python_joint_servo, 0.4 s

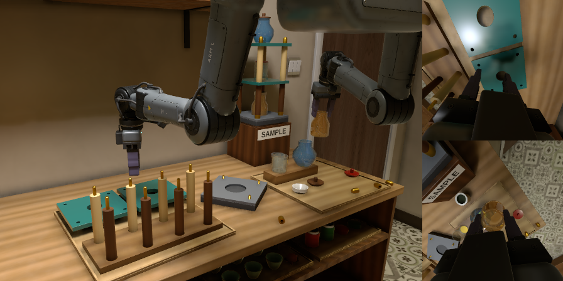R joints -2 1 25 113 6 -97 -1, 418 -440 1041, 23 -13 -97, -48 -88 0, 47. L joints 9 2 3 86 18 -95 46, 480 299 938, 0 0 -100, 92 -39 0, 50. Torso joints 635. Base. Camera -447 624 1292, 81 -52 -27, -54 -84 1
right.servo_j([-0.037, 0.019, 0.428, 1.974, 0.102, -1.686, -0.025])
right.gripper.move(0.047)
left.servo_j([0.153, 0.031, 0.045, 1.499, 0.315, -1.659, 0.801])
left.gripper.move(0.050)
torso.move(0.635)
base.move(0.000, 0.000, 0.000)

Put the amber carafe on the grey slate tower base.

right.servo_j([-0.110, -0.022, 0.213, 2.124, 0.020, -1.756, -0.038])
right.gripper.move(0.037)
